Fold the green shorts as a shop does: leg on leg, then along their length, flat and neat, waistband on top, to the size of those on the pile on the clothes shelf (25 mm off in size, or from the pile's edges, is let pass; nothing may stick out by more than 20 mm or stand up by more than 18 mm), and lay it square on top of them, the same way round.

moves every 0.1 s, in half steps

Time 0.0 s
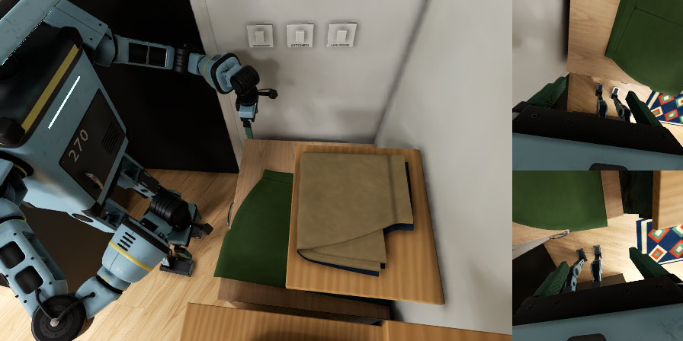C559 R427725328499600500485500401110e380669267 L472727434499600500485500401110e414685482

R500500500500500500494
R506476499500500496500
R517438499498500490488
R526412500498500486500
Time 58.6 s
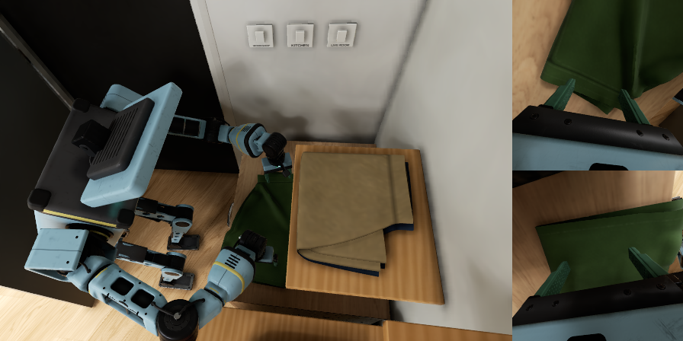C559 R471789324500600500401500513108e430705266 L493788409502600491402500481080e428753452

R500502500500504500500
R500500500
hold
R500502500 L498502501
R500512500 L496514500
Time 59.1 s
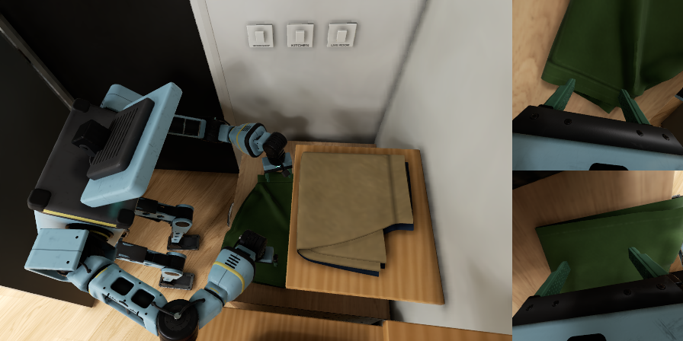C559 R471789324500600500401500515108e430705266 L493788410501600492401500484080e428753452

R500524500 L496526500
R502528499 L494532501
R502526499 L494530501
R500516500 L496520502
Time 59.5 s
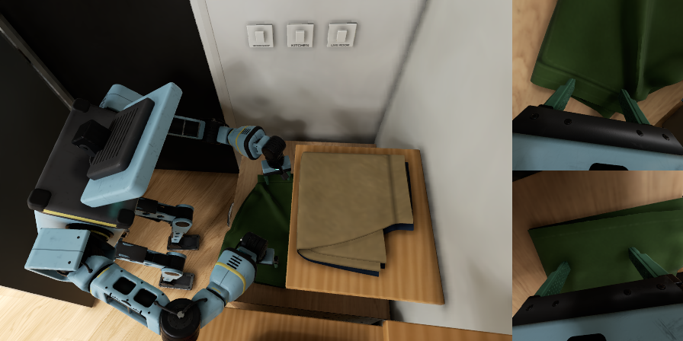C559 R472795324500600500401499515108e430709267 L491794410501600492401500484080e426755453

hold
hold
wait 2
R499502498 L500502500
hold
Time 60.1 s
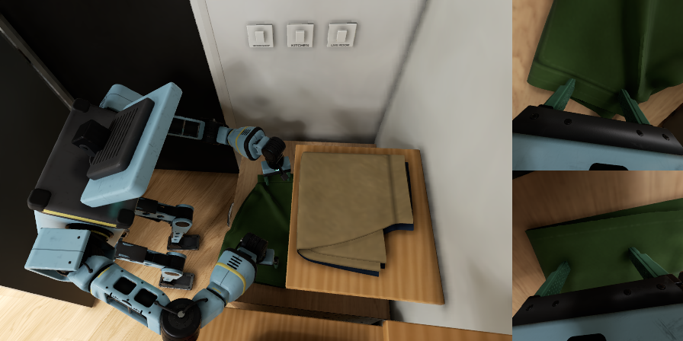C559 R472796324500600500401500515108e430709267 L491795410502600492401500484080e425756453

R500504500 L499504498
R500504500
R500504500 L500504500
R500504500
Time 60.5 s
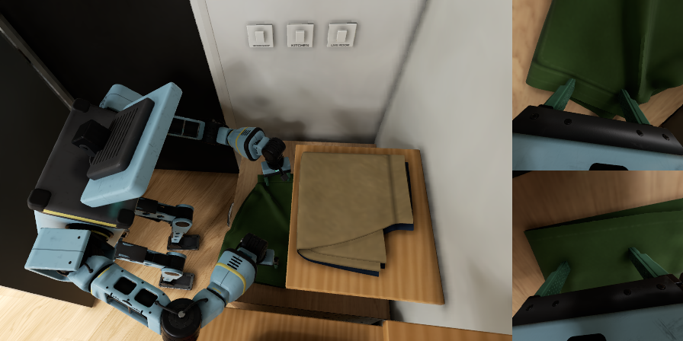C559 R472796324500600500401500515108e430709267 L491796410502600492401500484080e425756453

L500504500
R500504500
hold
R500502500 L500502500
hold
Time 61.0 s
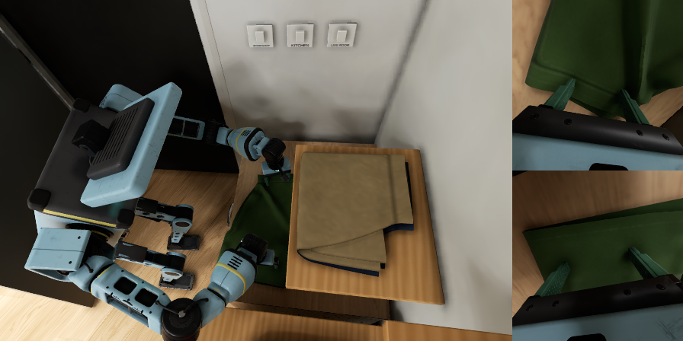C559 R472797324500600500401500515108e430710267 L491796410502600492401500484080e425756452

hold
hold
R500502500 L503502501500502500500
L506502504500504500500
R500504500 L509502507500506500500
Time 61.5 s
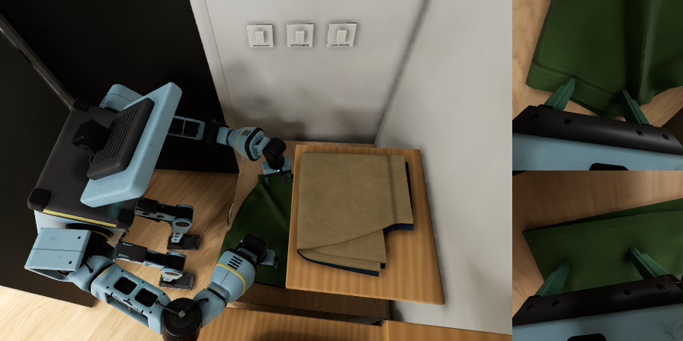C559 R472797324500600500401500515108e430710267 L492797410501600492401500486080e425756452

L510502509500508500500
L508502509500508500500
L508502509500508500500
L510504509500508500500
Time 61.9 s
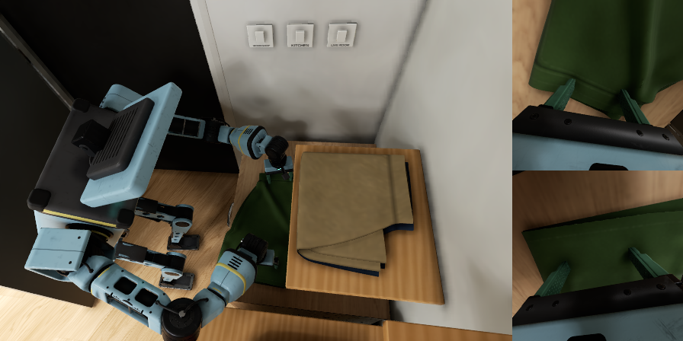C559 R472797324500600500401500515108e430710267 L494797412501600491400500492080e426754453

L510502509500506500500
L509502507500506500500
L510504509500508500500
R500504500
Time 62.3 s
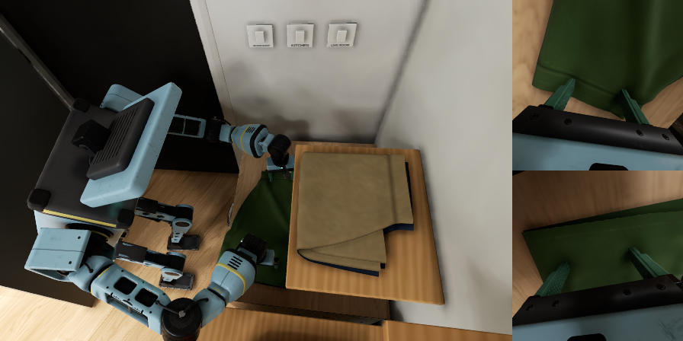C559 R472797324500600500401500515108e430710267 L496797414500600491400500497080e428753453

L504504505
hold
hold
hold
R504502498497498499500 L496504500499498498500
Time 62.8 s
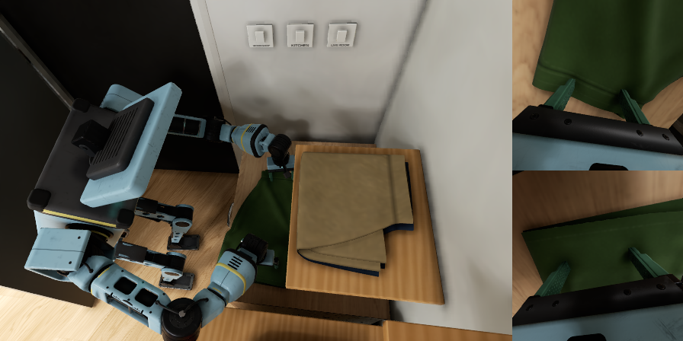C559 R472797324500600500401500515108e430710267 L496797414500600491400499497080e428752453

R512504493496492500500 L487504499499492498500
R519504489494488501500 L480504500499488498500
R523502488493486499500 L476504499497486499500
R527502486493484499500 L476506499496486500500
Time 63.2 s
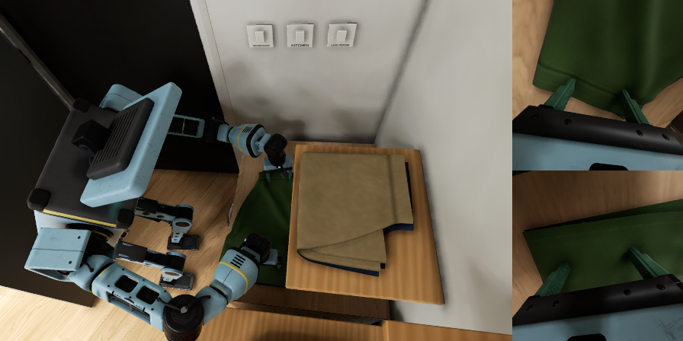C559 R475797322500600497400500508108e431710269 L493797414502599490401501490079e425755455

R527504486493484499500 L473506498496484500500
R525504487493484499500 L475504498496484500500
R525502487493486499500 L476506499496486500500
R519502489493490499500 L482506499498490501500
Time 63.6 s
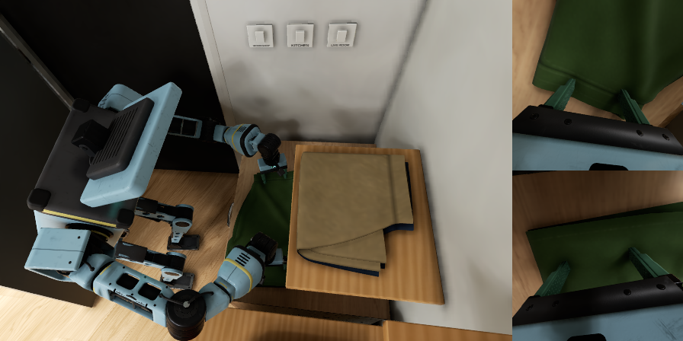C559 R479797320500600493400500498108e433710272 L488797413504599487402501480079e420759458

hold
R506504498499498498500 L496506500
hold
hold
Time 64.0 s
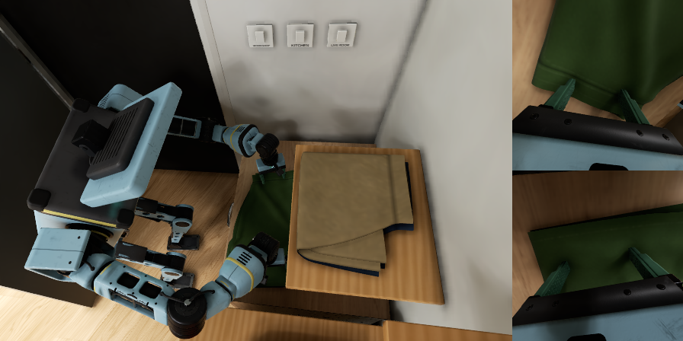C559 R481797319501600491400500494108e433710273 L487797413504599487403500477079e419759458

hold
R511502495497496499500 L490506498497494499500
R526502489493486499500 L477506497496486500500
R536502487490480498500 L467506494494480501500
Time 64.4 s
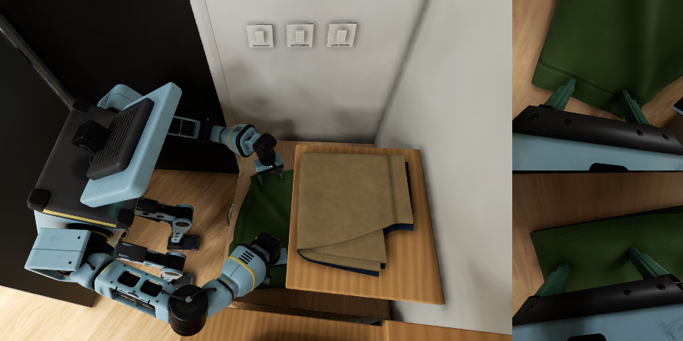C559 R484797318501599488401500488108e434710275 L484797413505599484404500470079e417761459

R537502491490480498500 L465506493495478498500
R537502495490480498500 L465506493495480498500
R538502497492478497500 L466508491495480498500
R539502499491478495500 L465508489495480498500
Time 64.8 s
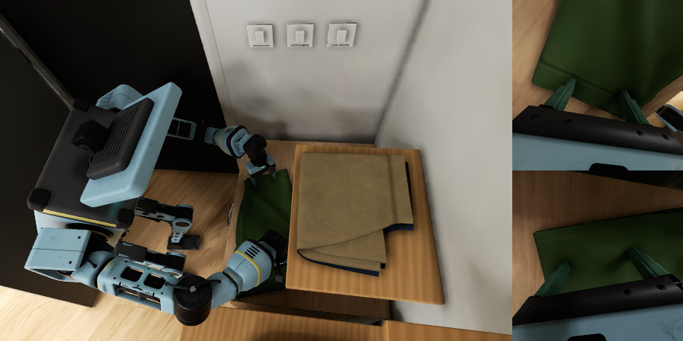C559 R492797317505598483404500472108e436711281 L477797411510598481410500456079e410766460

R537502499489480496500 L467506488496478500500
R536502502489480496500 L467508488497478499500
R538502501491480495500 L467508484497480497500
R537500504491478495500 L466508482497480497500
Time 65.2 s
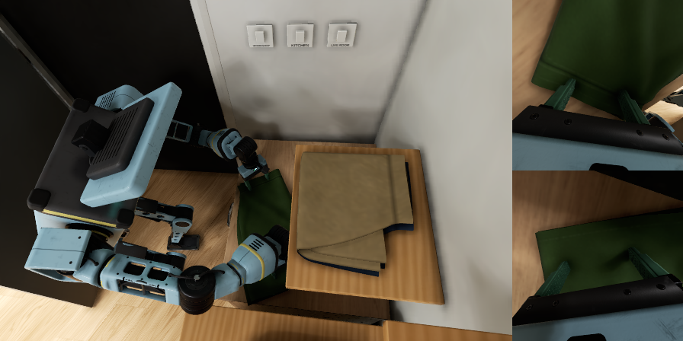C559 R499797318510597477409500459108e438712287 L470797408514597480418500443079e404770460

R537502504491478495500 L466508482495480498500
R535502507493480494500 L468508481495480498500
R534500507493480494500 L469508478497478497500
R534500507493480494500 L468506477497478497500
